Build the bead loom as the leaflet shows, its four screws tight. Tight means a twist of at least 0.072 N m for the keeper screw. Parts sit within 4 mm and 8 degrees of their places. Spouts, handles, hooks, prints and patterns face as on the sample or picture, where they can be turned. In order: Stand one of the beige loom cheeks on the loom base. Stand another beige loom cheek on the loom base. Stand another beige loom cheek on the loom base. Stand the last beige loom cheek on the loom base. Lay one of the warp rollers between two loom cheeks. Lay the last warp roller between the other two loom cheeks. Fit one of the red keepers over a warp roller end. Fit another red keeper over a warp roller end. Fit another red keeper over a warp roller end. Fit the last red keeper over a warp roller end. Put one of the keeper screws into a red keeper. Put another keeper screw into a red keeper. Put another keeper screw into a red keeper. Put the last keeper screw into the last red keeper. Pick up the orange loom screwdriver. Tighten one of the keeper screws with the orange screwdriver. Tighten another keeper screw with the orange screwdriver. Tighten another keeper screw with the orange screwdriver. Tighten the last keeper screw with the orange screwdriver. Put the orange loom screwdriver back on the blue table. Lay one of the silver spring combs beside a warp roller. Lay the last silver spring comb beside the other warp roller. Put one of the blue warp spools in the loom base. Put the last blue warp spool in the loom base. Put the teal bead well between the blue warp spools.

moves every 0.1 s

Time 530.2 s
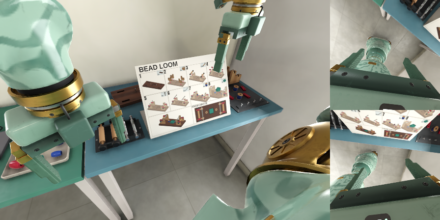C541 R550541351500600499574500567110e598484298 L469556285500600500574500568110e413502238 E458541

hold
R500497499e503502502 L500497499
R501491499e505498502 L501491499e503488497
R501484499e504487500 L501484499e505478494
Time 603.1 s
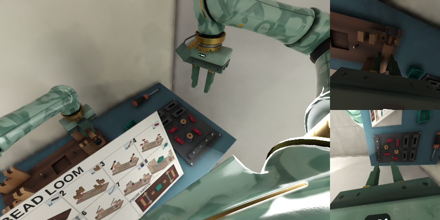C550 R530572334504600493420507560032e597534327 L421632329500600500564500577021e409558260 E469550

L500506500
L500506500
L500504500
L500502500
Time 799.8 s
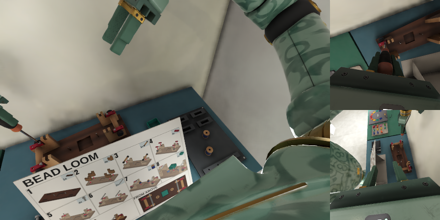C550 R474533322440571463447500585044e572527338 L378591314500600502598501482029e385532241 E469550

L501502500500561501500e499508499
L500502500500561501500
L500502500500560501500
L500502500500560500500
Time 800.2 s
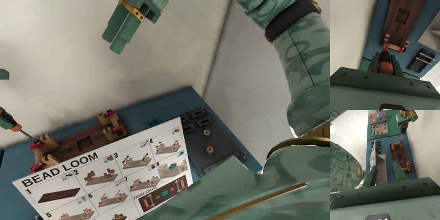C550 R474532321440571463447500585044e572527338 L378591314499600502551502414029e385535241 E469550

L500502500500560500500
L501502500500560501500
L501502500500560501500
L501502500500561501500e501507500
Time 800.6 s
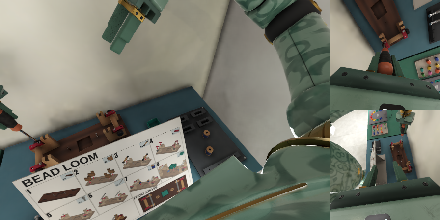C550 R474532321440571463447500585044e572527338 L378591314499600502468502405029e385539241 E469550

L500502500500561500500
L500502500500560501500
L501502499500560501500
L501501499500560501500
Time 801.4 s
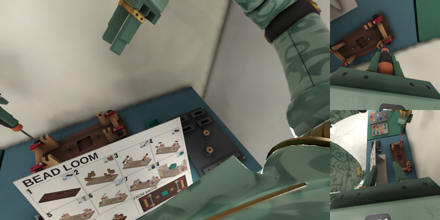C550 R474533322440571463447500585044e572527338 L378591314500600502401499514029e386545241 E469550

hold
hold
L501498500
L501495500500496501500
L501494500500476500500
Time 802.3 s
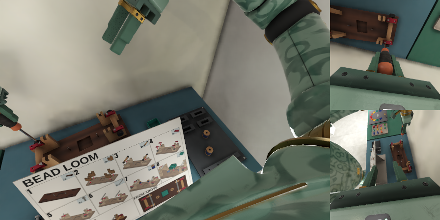C550 R474533322440571463447500585044e572527338 L378590315500600502417501444029e386541241 E469550

L500498499500440499500
L500499499500441499500
L500499499500441499500
L500499499500441499500
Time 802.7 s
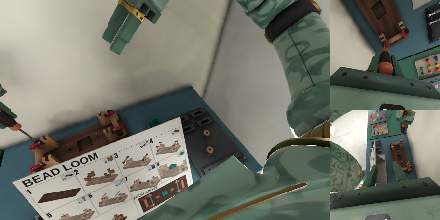C550 R474532321440571463447500585044e572527338 L378590314500600502488502401029e385537241 E469550

L500499499500441499500
L500499499500440500500e500488500
L500499499500440500500
L500499499501441499500
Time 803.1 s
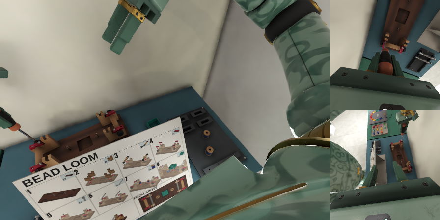C550 R474532321440571463447500585044e572527338 L378590314499600502559502420029e385532241 E469550

L501499499501441499500
L500499499500441499500
L501499500500440499500
L501499500501440499500e502486502
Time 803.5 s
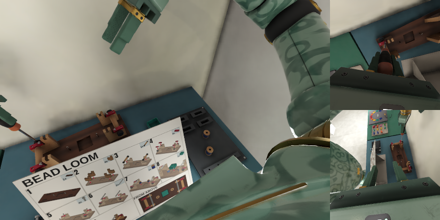C550 R474532321440571463447500585044e572527338 L378590314499600502600501492029e385529241 E469550

L501499500501441499500
L500499499501441499500
L501500499500440499500
L501499500500440499500
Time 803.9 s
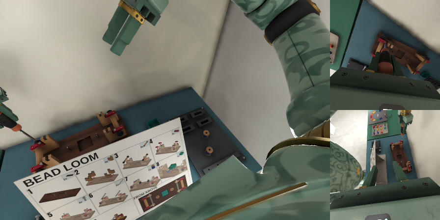C550 R474533322440571463447500585044e572528338 L378590314499600502563499577029e386525242 E469550

L501499500501445499500
L500503499501465500500
L500506499500490500500
L500505499500521500500
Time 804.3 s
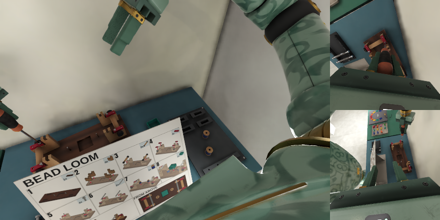C550 R474533322440571463447500585044e572527338 L378592315499600502517498598029e387524242 E469550

L500502500500545501500e498506499
L500502499500558501500
L500502500499560501500
L500502500499561501500
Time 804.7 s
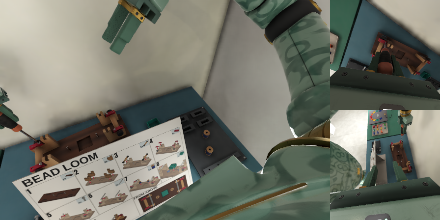C550 R474532321440571463447500585044e572527338 L378591314499600502578499563029e386526241 E469550

L500502500500561501500
L500502499500561500500
L500502500500560500500e499509499
L500502500499560501500
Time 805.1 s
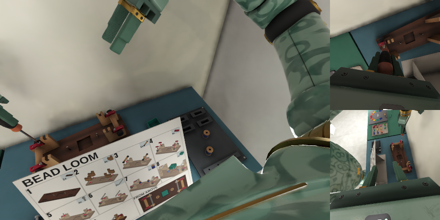C550 R474532321440571463447500585044e572527338 L378591314499600502598501482029e385530241 E469550

L500502500499561501500
L500502500500561501500
L500502499500561500500
L500502499500561500500
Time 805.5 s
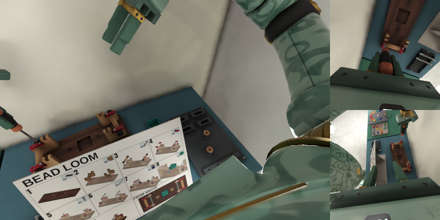C550 R474533322440571463447500585044e572527338 L378591314499600502551502414029e385535241 E469550

L500502500500561501500
L501502500499561501500e501508501
L501502500499561501500
L500502500500560501500
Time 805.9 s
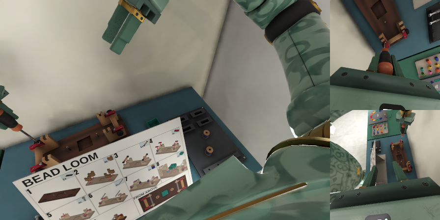C550 R474532321440571463447500585044e572527338 L378591314499600502468501405029e385538241 E469550

L500502499500560500500
L500502499500561500500
L501502500499561501500
L501502500499561501500e502507501
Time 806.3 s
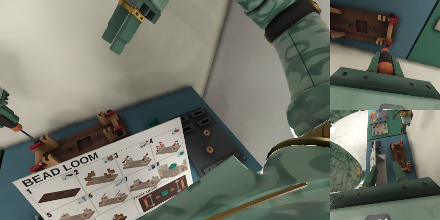C550 R474532321440571463447500585044e572527338 L378591314499600502412501453029e386542241 E469550

L500502499500557501500
L500502499500537500500
L500502499500515500500
hold
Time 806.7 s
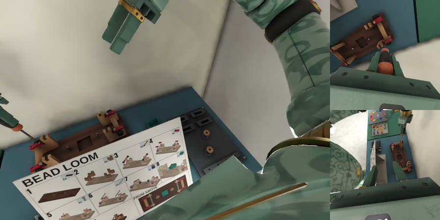C550 R474532321440571463447500585044e572527338 L378591314499600502401499515029e386544241 E469550

hold
L500498500
L500495500500497500500
L500495500500477499500
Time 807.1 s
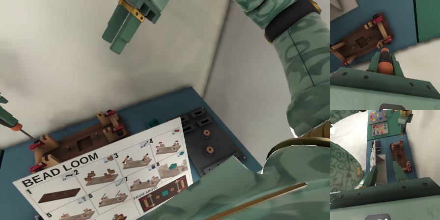C550 R474532321440571463447500585044e572527338 L378591314499600502401499513029e386543241 E469550

L500496499500455499500
L500498499500443499500
L500499500500441500500
L500499500500440500500
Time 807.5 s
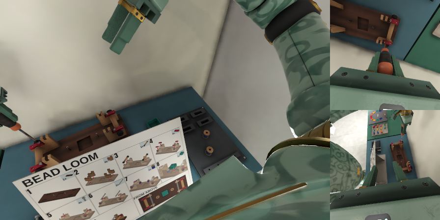C550 R474532321440571463447500585044e572527338 L378590314499600502424500435029e386540241 E469550

L500499500501440499500e498488498
L500499499501441499500
L500499499500441499500
L500499499500441499500
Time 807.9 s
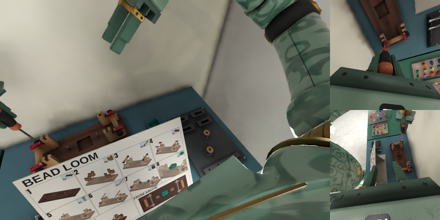C550 R474532321440571463447500585044e572527338 L378590314500600502499502400029e385536241 E469550

L500499499500441499500
L500499499500440499500
L500499499500440499500
L500499500500441499500e501489499
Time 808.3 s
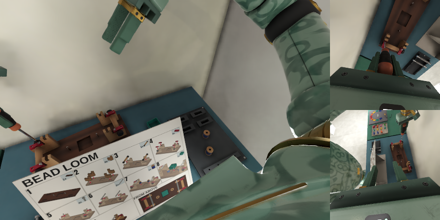C550 R474532321440571463447500585044e572527338 L378590314500600502575501434029e385533241 E469550

L501499499500441500500
L501499499500440500500
L501499499501440499500
L500499500501441499500e502488502
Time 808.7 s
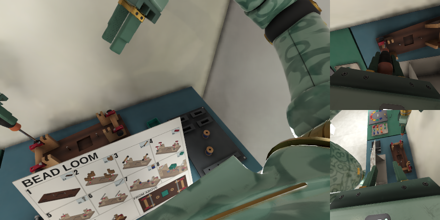C550 R474532321440571463447500585044e572527338 L378590314499600502600501503029e385529241 E469550

L500499500500441499500
L501499499500441499500
L501499499501440499500
L500499500501440499500
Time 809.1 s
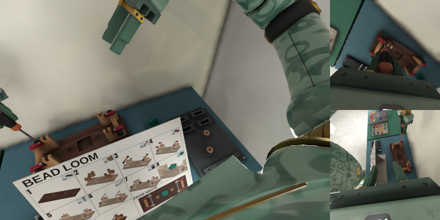C550 R474533321440571463447500585044e572527338 L378590314499600502555498584029e386524242 E469550

Re499500500 L500500500500445499500e504488503
L501503499500465500500
L501505499500490500500
L500504499500521500500
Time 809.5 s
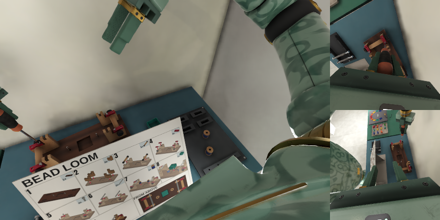C550 R474532321440571463447500585044e572527338 L378591314499600502517498598029e387521243 E469550

L500502500500545500500
L500502500500558501500
L500502500500561501500
L500502499500561500500
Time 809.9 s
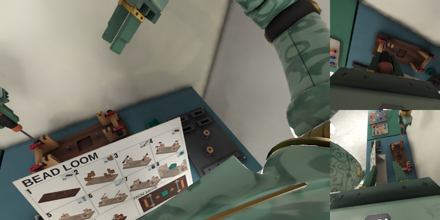C550 R474532321440571463447500585044e572527338 L378591314499600502585500553029e386526242 E469550

L500502500500560500500e498511497
L500502500500560501500
L500502500500561501500
L500502500500561501500
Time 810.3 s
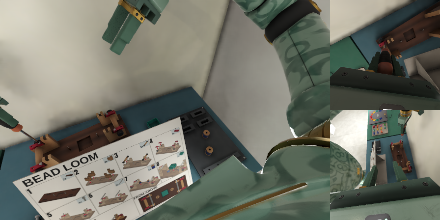C550 R474533322440571463447500585044e572527338 L378591314499600502596501471029e385530241 E469550

L500502500500561500500e499509499
L500502500500561500500
L500502500500561500500
L501502500500561501500
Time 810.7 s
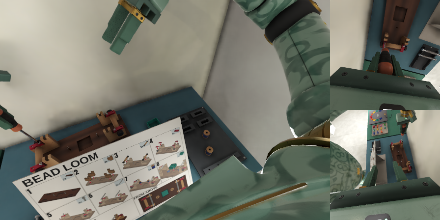C550 R474532321440571463447500585044e572527338 L378591315499600502541502409029e385534241 E469550

L501502500500560501500
L500502499500560500500
L500502499500561500500e500509500
L500502499500561500500
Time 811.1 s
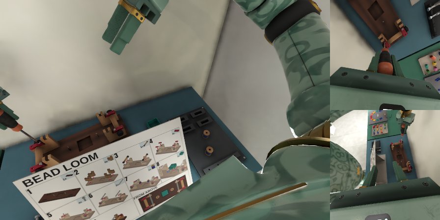C550 R474533322440571463447500585044e572527338 L378592315499600502458502409029e385538241 E469550

L501502500500561501500
L501502500500561501500
L500502500499561500500
L500502499499560500500
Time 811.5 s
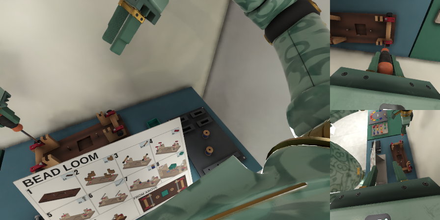C550 R474533322440571463447500585044e572527338 L378592315500600502404500473029e386542242 E469550

L500501499500557500500e500507499
L500501499500537500500
L500501499500515500500
hold
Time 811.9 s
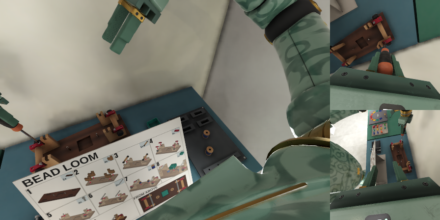C550 R474532321440571463447500585044e572527338 L378591314500600502401499515029e386543241 E469550

hold
L500498499
L500495499500497500500
L500495500500477500500
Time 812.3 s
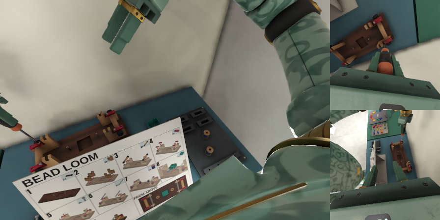C550 R474532321440571463447500585044e572527338 L378591314500600502401499514029e386543241 E469550

L500497500501455500500
L500498500501443499500
L500499499501441499500
L500499499500440499500
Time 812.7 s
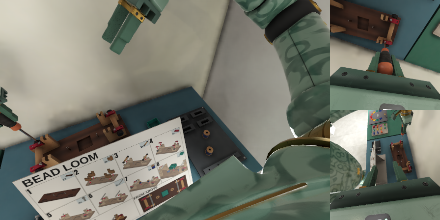C550 R474532321440571463447500585044e572527338 L378590314499600502423501436029e385540241 E469550

L500499499500441499500e499488500
L500499500500441499500
L500499499501441499500
L500499499501440499500
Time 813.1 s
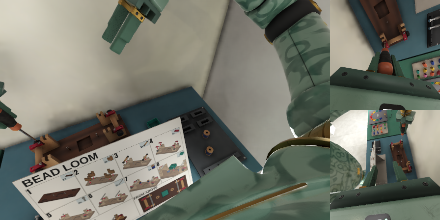C550 R474532321440571463447500585044e572527338 L378590314499600502498502400029e385536241 E469550

L500499499500440499500
L500499500500440499500
L501499500500441499500e501489500
L501499499501441499500
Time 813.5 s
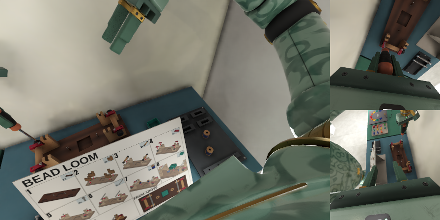C550 R474532321440571463447500585044e572527338 L378590314499600502575502433029e385532241 E469550

L500499499501441499500
L500499499500440499500
L500499499500440499500e502487502
L501499499500441499500
